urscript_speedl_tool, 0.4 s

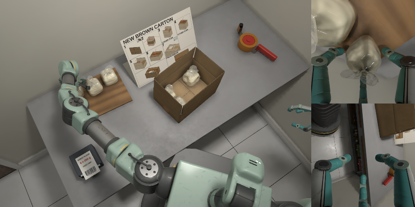R 630 1042 398, -57 77 30, 6 -32 95, 66, tips 0 -41 147, 36 21 147, -35 20 146. L -445 1186 609, -22 97 9, 12 12 -99, 100, tips 0 58 147, 50 -29 147, -50 -29 147. Base. Camera 1252, 0 92 40, 100 0 0

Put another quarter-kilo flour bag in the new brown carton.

speedl(in_tool([0.000, 0.000, 0.000, 0.00, 0.00, 0.00]), a=5) # right
rq_move(135) # right
set_thumb([0.000, 0.000, 0.000]) # right
set_index([0.000, 0.000, 0.000]) # right
set_middle([0.000, 0.000, 0.000]) # right
speedl(in_tool([0.002, 0.001, 0.000, 0.00, 0.00, 0.00]), a=5) # left
rq_move(85) # left
set_thumb([0.000, -0.013, 0.000]) # left
set_index([-0.008, 0.005, 0.000]) # left
set_middle([0.008, 0.005, 0.000]) # left
set_base([0.000, 0.000, 0.000])
